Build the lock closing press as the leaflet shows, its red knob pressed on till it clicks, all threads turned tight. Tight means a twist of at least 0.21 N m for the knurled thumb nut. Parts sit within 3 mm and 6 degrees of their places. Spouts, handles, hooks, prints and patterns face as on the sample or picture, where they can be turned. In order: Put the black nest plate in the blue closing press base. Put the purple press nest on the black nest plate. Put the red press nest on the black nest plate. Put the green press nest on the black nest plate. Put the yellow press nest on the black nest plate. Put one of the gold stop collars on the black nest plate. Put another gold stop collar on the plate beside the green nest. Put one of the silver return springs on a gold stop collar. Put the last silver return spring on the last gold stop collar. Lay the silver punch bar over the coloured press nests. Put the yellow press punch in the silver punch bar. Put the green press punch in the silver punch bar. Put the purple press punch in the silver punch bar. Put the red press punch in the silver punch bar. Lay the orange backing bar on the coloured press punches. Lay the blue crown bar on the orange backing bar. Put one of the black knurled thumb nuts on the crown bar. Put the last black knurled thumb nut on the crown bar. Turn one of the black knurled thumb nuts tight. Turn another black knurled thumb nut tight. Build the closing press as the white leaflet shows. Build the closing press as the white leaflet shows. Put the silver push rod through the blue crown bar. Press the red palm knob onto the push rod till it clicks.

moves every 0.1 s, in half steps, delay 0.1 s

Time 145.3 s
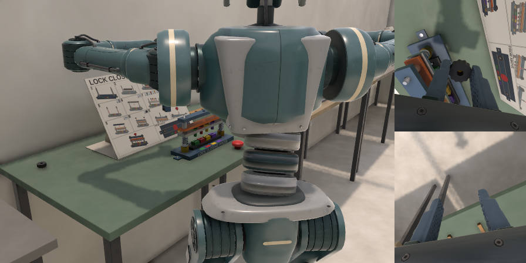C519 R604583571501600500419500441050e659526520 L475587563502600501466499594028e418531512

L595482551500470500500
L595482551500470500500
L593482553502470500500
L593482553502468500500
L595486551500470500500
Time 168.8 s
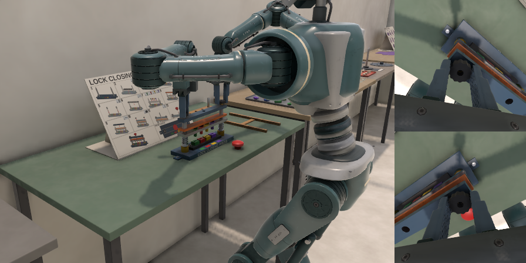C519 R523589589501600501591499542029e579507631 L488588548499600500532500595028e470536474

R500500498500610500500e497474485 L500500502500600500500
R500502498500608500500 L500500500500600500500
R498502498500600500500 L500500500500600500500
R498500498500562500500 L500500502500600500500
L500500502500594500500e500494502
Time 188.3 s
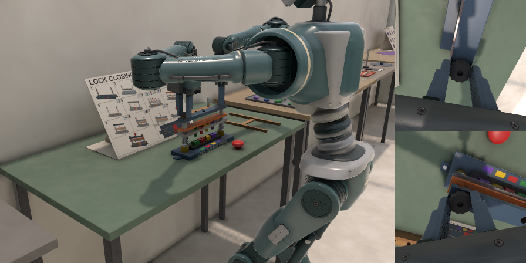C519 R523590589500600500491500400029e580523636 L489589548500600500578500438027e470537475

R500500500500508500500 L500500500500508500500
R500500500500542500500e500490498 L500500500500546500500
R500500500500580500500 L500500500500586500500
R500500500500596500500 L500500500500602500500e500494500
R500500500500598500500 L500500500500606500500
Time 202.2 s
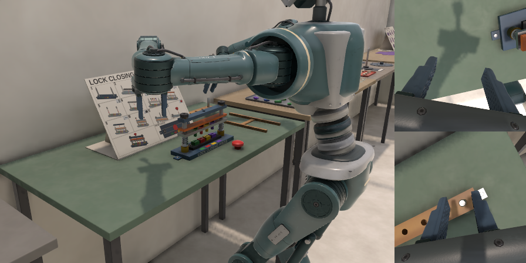C519 R513600685471587541580499559032e597525644 L464583525500600500593500536064e476534451

hold
hold
hold
R500518498
R500536498
R500542500
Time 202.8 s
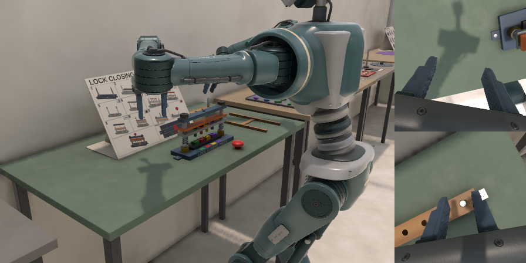C519 R512601684471587541581499559032e596526644 L464583525500600500593500536064e476534451

R500534502
R500532500
R500528498
R500518500
hold
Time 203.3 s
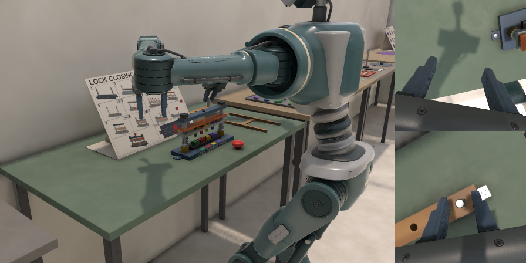C519 R513611684471587541581499559032e594531644 L464583525500600500593500536064e476534451

hold
R500500500502500500468
hold
hold
hold
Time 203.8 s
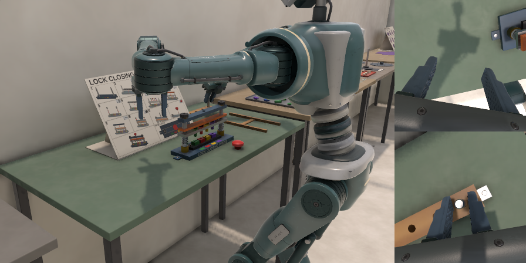C519 R513612684471586541580499559018e594532644 L464583525500600500593500536064e476534451

hold
hold
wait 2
R500474498
R499452496e508468500
R496446479500494500500
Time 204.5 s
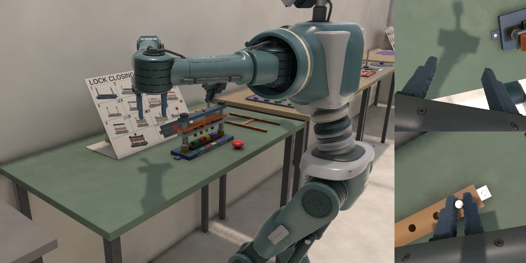C519 R513610684471586541581499559011e595531644 L464583525500600500593500536064e476534451

R496454454498484500500
R495460429500476500500
R491466410500470500500
R489470399500468500500
R490472395500466500500
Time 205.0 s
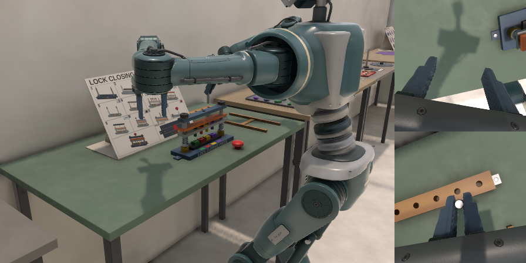C519 R511598669464586536569499572011e600522644 L464583525500600500593500536064e476534451

R490472394500466500500e507472495
R490470394500466500500
R491472392498464500500
R491472392498464500500
R490472394500466500500
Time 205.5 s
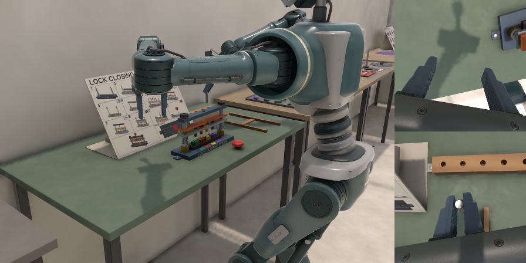C519 R509590640455586522542499591011e602515643 L464583525500600500593500536064e476534451

R491472392500466500500e480476488
R491472392500466500500e475472484
R493472392500464500500
R493472392498464500500
R492472394498466500500
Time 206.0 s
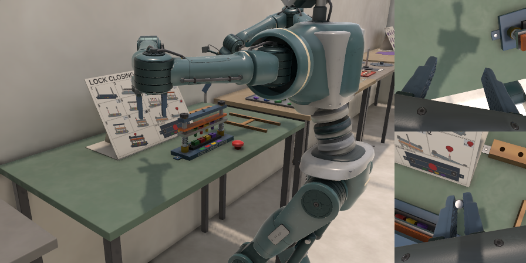C519 R507582609450586506510498599011e597509640 L464583525500600500593500536064e476534451

R493470392500466500500e462478477
R495472392500466500500e459478473
R495476392498466500500e457484472
R493482398498466500500e457490472
R496500423500474502500
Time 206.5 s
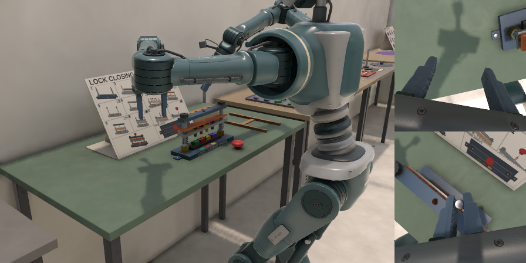C519 R505574579451587489477499597011e586504633 L464583525500600500593500536064e476534451

R498516453500484502500
R498512479
R499504496
hold
hold
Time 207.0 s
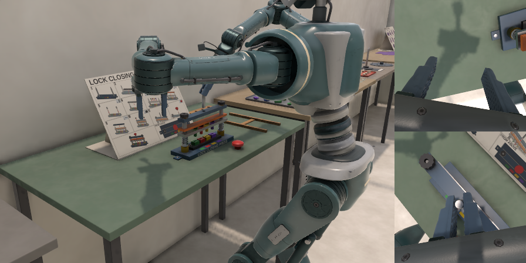C519 R505576568453586482464499593011e580505630 L464583525500600500593500536064e476534451

R500510502500500498500
R502520502
R500522502
R500522500
R500532500
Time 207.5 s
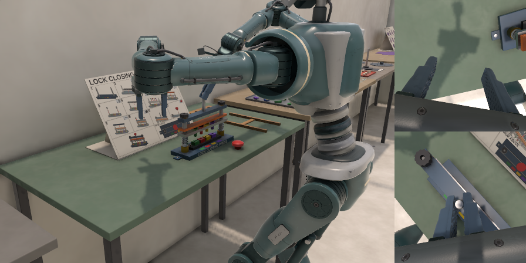C519 R505580568453587483464499593011e578507630 L464583525500600500593500536064e476534451

R502540500
R500532500
R500520500
R500510500
hold
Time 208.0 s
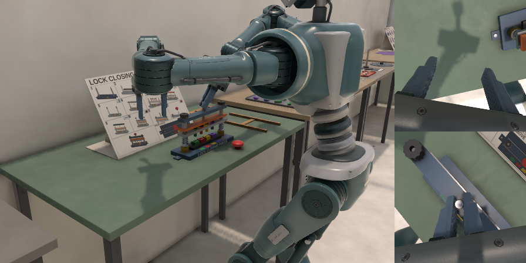C519 R505588568454587483464499593011e576511630 L464583525500600500593500536064e476534451

hold
R500502500500500500510
R500502500500500500508
hold
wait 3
R500476500 L521506509
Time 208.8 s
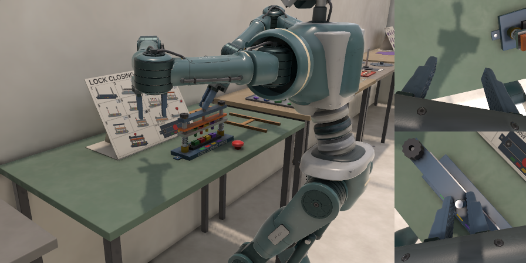C519 R505588568453587483464499593019e576511630 L464583525500600500593500536064e476534451

R503456503e516470499 L545514518
R513456517500500498500 L568522525
R525468534501500494540 L581528530
R541484556504500493540 L589530534
R552496573504500491540 L588530536500502500500
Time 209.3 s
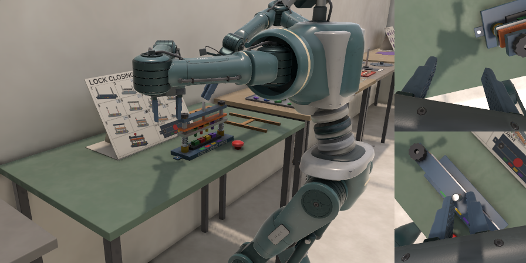C519 R508579572455588483464500593020e582506632 L478587530500600500593500536064e474536455

R558504582505500489540e576506535 L588530536
R559508585505500489532e581508532 L588530538
R559508585505500489500e580514528 L588528540500500500500
R559508585505500487500e581516524 L587526543
R560508583505500487500e576516517 L584526547
